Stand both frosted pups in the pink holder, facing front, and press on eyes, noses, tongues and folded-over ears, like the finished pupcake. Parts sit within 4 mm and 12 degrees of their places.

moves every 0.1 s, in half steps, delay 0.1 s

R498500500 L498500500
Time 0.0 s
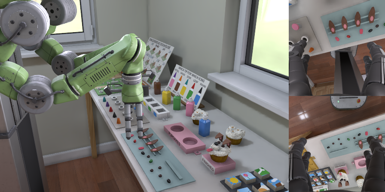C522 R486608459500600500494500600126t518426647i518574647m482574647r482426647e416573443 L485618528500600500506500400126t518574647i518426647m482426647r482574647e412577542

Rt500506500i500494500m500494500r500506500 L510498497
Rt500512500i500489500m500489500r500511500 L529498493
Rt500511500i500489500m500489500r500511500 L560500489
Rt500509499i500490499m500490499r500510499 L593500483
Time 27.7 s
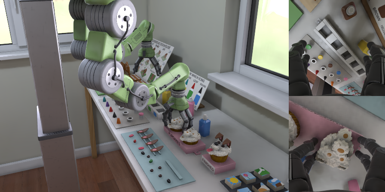C522 R533650534500600500428500569087t518452647i518555646m482552647r482451647e484588474 L500618642500600500594500466126t518574647i518426647m482426647r482574647e458574580

R498492498t500500499i500495500m500496500
R499482496i500494501
R499466496i500495501
R498448498
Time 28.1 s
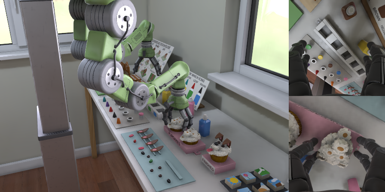C522 R533647534500600500428500569082t518452646i518549647m482548647r482452647e484587473 L500618642500600500594500466126t518574647i518426647m482426647r482574647e458574580

R498436498
R498434498
R500446498
R500464498
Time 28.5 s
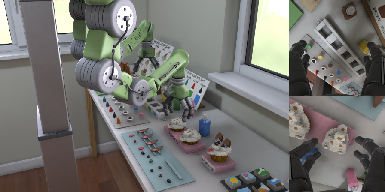C522 R533633534500600500428500569081t518452646i518548647m482548647r482452647e485583474 L500618642500600500594500466126t518574647i518426647m482426647r482574647e458574580

R498482498
hold
R498498498
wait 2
B497496500
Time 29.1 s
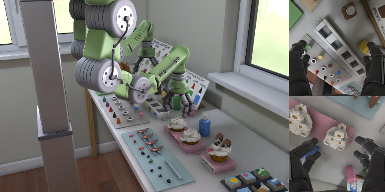C522 R532631534500600500428500569081t518452646i518548647m482548647r482452647e485582474 L500618642500600500594500466126t518574647i518426647m482426647r482574647e458574580

B489486501
B479474502
B471463502
B466457502
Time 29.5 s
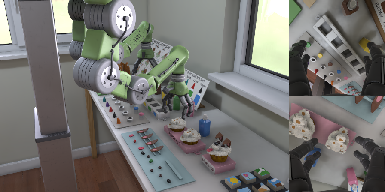C522 R530632527500600499428501569081t518452646i518548647m482548647r482452647e480582462 L497620635499600499594500466126t518574647i518426647m482426647r482574647e453574568

B465456502
B468460502
B474467502
B482477501
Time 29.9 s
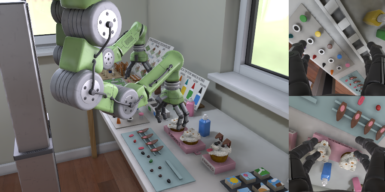C522 R521631501500600500427500569081t518452646i518548647m482548647r482452647e474582442 L488617610500600501594500466126t518574647i518426647m482426647r482574647e446574547

B492490500
hold
hold
hold
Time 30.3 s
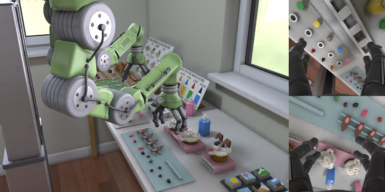C522 R520631498500600500427500569081t518452646i518548647m482548647r482452647e473582439 L487618606500600500594500467126t518574647i518426647m482426647r482574647e445574544

hold
hold
hold
hold
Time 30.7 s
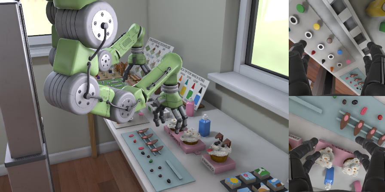C522 R520631498500600500427500569081t518452646i518548647m482548647r482452647e473582438 L487618607500600500594500467126t518574647i518426647m482426647r482574647e445574544

hold
hold
hold
Rt500497501i500502500m500502500r500498500
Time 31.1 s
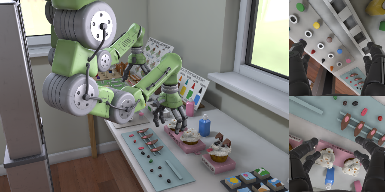C522 R520631499500600500427500569081t518452646i518548647m482548647r482452647e473582439 L487618607500600500594500467126t518574647i518426647m482426647r482574647e445574544

Rt500490502i500510501m500510501r500490501
Rt500482501i500519501m500519501r500481501
Rt500483501i500522500m500522500r500478500
Rt500486499i500516499r500484499
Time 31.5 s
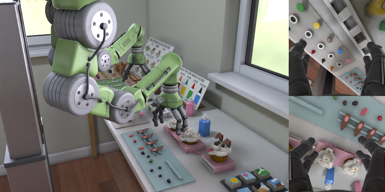C522 R520631498500600500427500569110t518437648i518563648m482563648r482437648e473582439 L487618607500600500594500467126t518574647i518426647m482426647r482574647e445574544

Rt500492499m500507499
hold
hold
R497498494500494500500t500503500i500498500m500499500r500502500 L500496498
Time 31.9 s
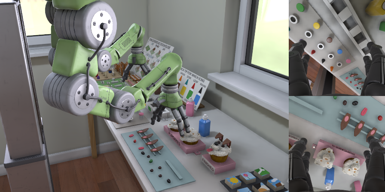C522 R520631499500600500427500569126t518426647i518575647m482574647r482425647e473582439 L487618607500600500594500467126t518574647i518426647m482426647r482574647e445574544

R497498488500484500500t500508500i500492500m500493500r500508500 L504494502
R496498479500470500500t500511500i500488500m500489500r500512500 L510494513
R495500473500456502500t500510499i500490499m500489499r500510499 L513494524
R494500469500446502500t500508499i500490499m500490499r500510499 L504494533502496500500
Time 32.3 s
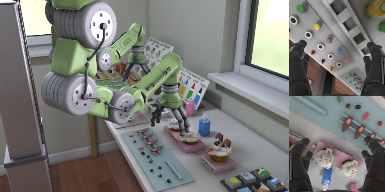C522 R520631496500600499417500556112t518436647i518564647m482564647r482436647e472581436 L488618609500600500594500467126t518574647i518426647m482426647r482574647e447572547

R492500465498440500500t500506499i500490499m500489499r500510499 L487494541502492498500
R490498463498436500500t500505500i500488500m500488500r500511500 L462496546500486498500
R491500461498436500500t500506500i500488500m500487499r500512500 L442496547500482500500
R493500461498434500500t500507500i500487495m500487494r500512496 L435498540502482500500
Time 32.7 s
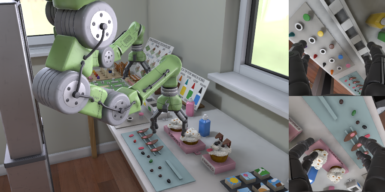C522 R519631488500600499401500513091t518445646i518551646m482550646r482449647e468579431 L484617619500600500597500474126t518574647i518426647m482426647r482574647e446571554

R492498463498434500500t500508500i500488490m500487489r500512491 L444496529502484500500
R492498463498436500500t500508500i500487485m500487486r500513485 L464498516
R493500461498436500500t500509496i500489489m500489490r500512488e481496477 L485498504500496500500
R493504461498436500500t500509492i500489494m500490495r500511493e480506479
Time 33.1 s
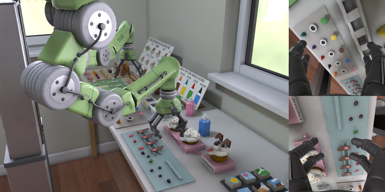C522 R517631481501600498406500465063t518455646i518533634m482532633r482466635e463577425 L474617625500600500599500483126t518574647i518426647m482426647r482574647e443571556

R494504463498436500500t500509489i500490498m500491499r500510498e479506477
R492508463498436498500t500511488i500489499m500489499r500511499e477500477
R490514463498434498500t500510492i500495500m500495500r500505500e475508477 Le500496500
R490518463498434498500t500508496i500495500m500495500r500505500e475512477 Le500496500
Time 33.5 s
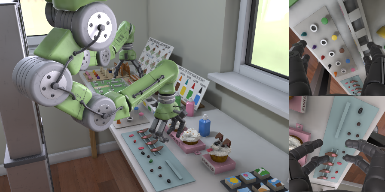C522 R516633473503600498434501425036t518469633i518521630m482520631r482479630e458578420 L474617625500600500599500484126t518574647i518426647m482426647r482574647e444571556

R493520461498436498500t500508499i500496500m500497500r500504500 L498498498
R493520461498436498500t500506500i500497500
R493520461498436500500t500505500
R493520461500436500500t500505500
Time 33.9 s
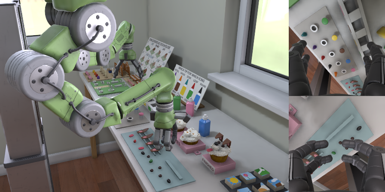C522 R514637465505600499476500403023t518478631i518517631m482517630r482483630e452578415 L474617625500600500599500484126t518574647i518426647m482426647r482574647e444571556

R492520463500436498500t500502500
R492520467500442498500t500502499i500496499m500496499r500504499
R493520471500450498500t500502500i500499500m500499500r500500501
R495520477500464498500t500502499i500497499m500498499r500502499
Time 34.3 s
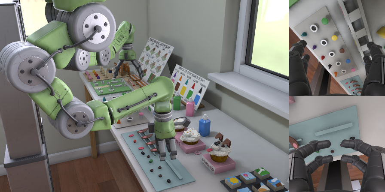C522 R513641458506600502521500402018t518482630i518515630m482515630r482485630e446577412 L474617625500600500599500484126t518574647i518426647m482426647r482574647e444571556

R498520486500478498500t500501500i500502500m500502500r500498500
R499520492t500501500
R499520496500498500500
R498520498
